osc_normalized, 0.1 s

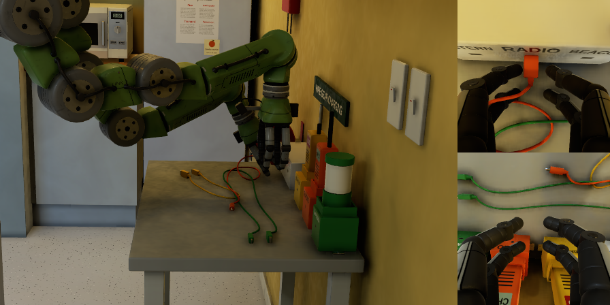R 577 59 134, 0 0 -100, -9 100 0, 24, tips 19 -20 146, 18 20 146, -18 20 147, -18 -20 147. L 620 363 34, 51 0 -86, 0 -100 0, 28, tips 18 22 147, 18 -22 146, -18 -25 147, -18 22 146. Base. Camera 353 -1448 552, 8 96 -26, 100 -7 3

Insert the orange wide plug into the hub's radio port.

[0.000, 0.000, 0.000, 0.000, 0.000, 0.000, 0.62, 0.000, 0.000, 0.000, 0.000, 0.000, 0.000, 0.000, 0.000, 0.000, 0.000, 0.000, 0.000, -0.016, 0.001, 0.019, 0.000, 0.000, 0.000, 0.56, 0.000, 0.000, 0.000, 0.000, 0.000, 0.000, 0.000, 0.006, -0.002, 0.000, 0.000, 0.000, 0.000, 0.000, 0.000]
